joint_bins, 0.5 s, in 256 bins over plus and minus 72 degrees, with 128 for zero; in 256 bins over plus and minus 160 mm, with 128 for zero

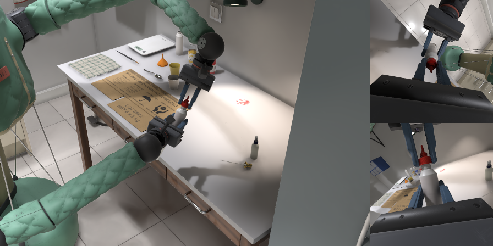R joints 53 45 -51 103 121 -35 140, 829 -73 187, 26 96 -11, 93 -28 -22, 37. L joints 111 18 -112 75 141 -79 133, 848 -55 247, -32 -33 -89, -95 10 30, 25. Torso joints 530. Camera 1090 -1217 1014, -17 80 -58, 98 21 1

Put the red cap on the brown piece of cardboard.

128 128 128 128 128 128 128 77 131 132 129 130 125 125 118 47 127
